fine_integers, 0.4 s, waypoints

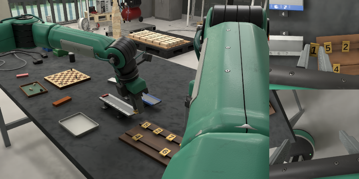R 576 -386 999, 0 0 -100, 0 -100 0, 110. L 692 7 866, 26 -1 -96, -5 -100 0, 20. Camera 255 -604 1297, 51 74 -44, 81 -58 -2
57570,-38603,99870,-31402,-18,37,11000,69160,655,86602,31092,-712,4191,1961

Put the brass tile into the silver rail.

57573,-38617,99859,-31411,-16,21,11000,69222,940,86460,31111,-753,4157,1778
